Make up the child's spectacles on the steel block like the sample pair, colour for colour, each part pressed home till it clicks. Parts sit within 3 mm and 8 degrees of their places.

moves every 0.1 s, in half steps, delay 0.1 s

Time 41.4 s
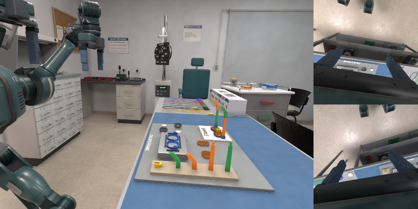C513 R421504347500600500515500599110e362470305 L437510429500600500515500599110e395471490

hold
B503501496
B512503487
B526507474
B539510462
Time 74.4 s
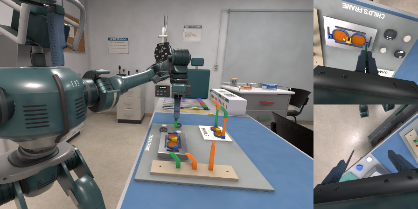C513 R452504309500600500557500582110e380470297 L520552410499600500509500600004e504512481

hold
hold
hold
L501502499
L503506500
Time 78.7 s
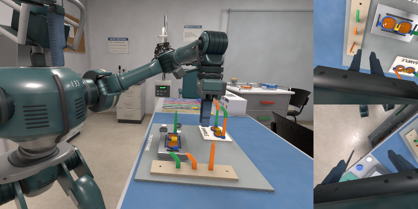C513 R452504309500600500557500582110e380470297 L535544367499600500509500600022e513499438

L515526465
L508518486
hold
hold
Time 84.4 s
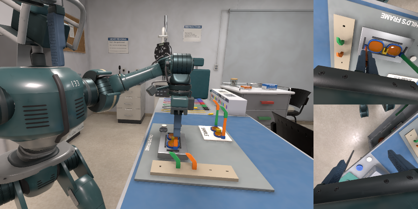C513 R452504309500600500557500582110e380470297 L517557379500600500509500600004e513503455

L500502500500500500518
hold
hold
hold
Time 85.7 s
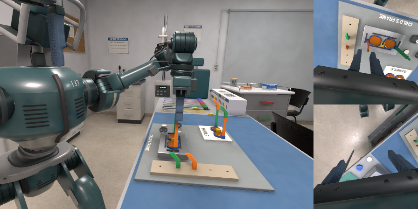C513 R452504309500600500557500582110e380470297 L518542376500600500509500600022e511497450

L539542423
L529564445500500497500
L521574464
L511566483499500499500
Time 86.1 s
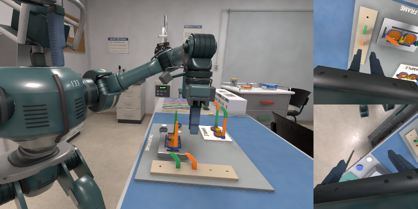C513 R452504309500600500557500582110e380470297 L526548361500600500509500600022e513499435

L504548493
L501526499
hold
hold
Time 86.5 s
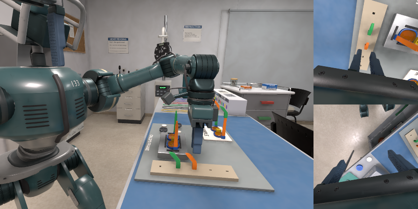C513 R452504309500600500557500582110e380470297 L527559359500600500509500600022e515503433

hold
L500512500
L500526500
L500542500
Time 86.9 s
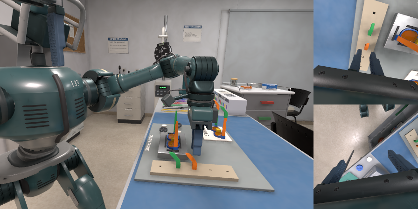C513 R452504309500600500557500582110e380470297 L527561359500600500509500600022e515504433

L500548500
L499542501e504512499
L500530500e501504499
L500516500
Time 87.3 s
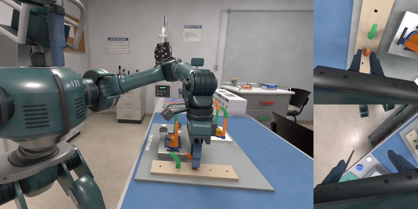C513 R452504309500600500557500582110e380470297 L527569359500600500509500600022e516507433

L500510500
L500504500
hold
L500500500500500500478
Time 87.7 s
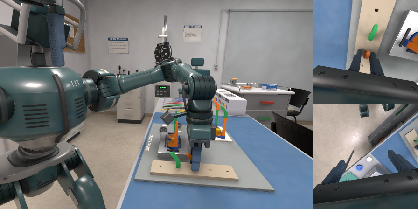C513 R452504309500600500557500582110e380470297 L527571359500600500509500600022e516507433

hold
hold
hold
hold
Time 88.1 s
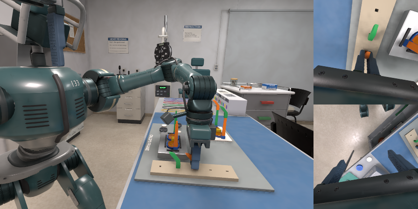C513 R452504309500600500557500582110e380470297 L527571359500600500509500600008e516507433

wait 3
L500478500
L500452500
L499420504
L497404511
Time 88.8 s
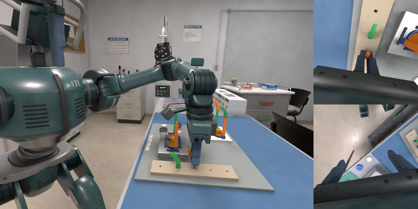C513 R452504309500600500557500582110e380470297 L528567359500600500509500600007e516506433

L495396526
L492402542
L489422568e484468560
L487446588
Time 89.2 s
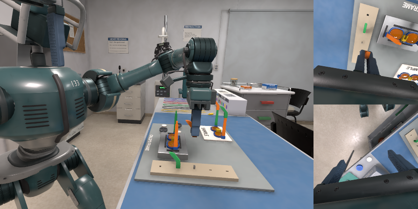C513 R452504309500600500557500582110e380470297 L527546364501600499509501600007e513499438

L484470602
L482484606
L483492609
L481494610
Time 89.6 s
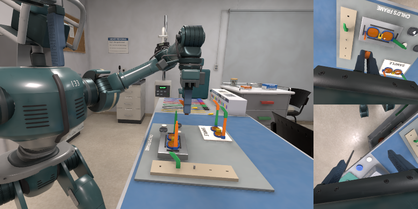C513 R452504309500600500557500582110e380470297 L523538384501600499509501600007e510498457

L481500608
L484506599e470534582
L491520567
L495530531
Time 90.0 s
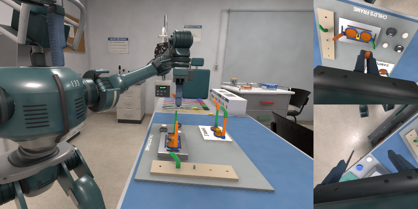C513 R452504309500600500557500582110e380470297 L520538406501600499509501600007e505505476

L499524510
hold
hold
hold
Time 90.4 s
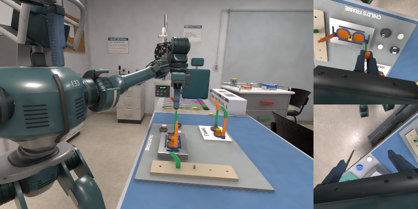C513 R452504309500600500557500582110e380470297 L519542410500600500509500600007e503508481

L501502499
L501504499
L501510499
L500514500
L500520500
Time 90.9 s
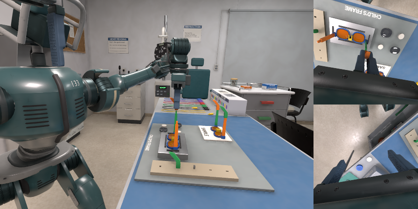C513 R452504309500600500557500582110e380470297 L519543410500600500509500600007e503509481

L500524500
L500528500
L500530500
L500524500
